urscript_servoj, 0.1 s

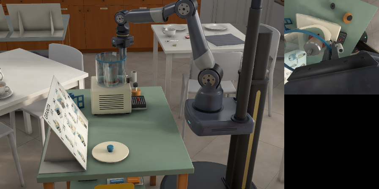R joints 26 28 70 0 81 32, 488 -209 269, 0 1 -100, -85 -52 -1, 5. Torso joints 422. Base. Camera 622 1689 951, -11 -90 -43, -99 12 1
servoj([0.4580, 0.4964, 1.2223, 0.0072, 1.4211, 0.5615])
rq_move(244)
set_torso([0.422])
set_base([0.000, 0.000, 0.0000])

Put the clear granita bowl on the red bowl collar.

servoj([0.4558, 0.4973, 1.2227, 0.0070, 1.4205, 0.5637])
rq_move(207)
set_base([0.000, 0.000, -0.0001])
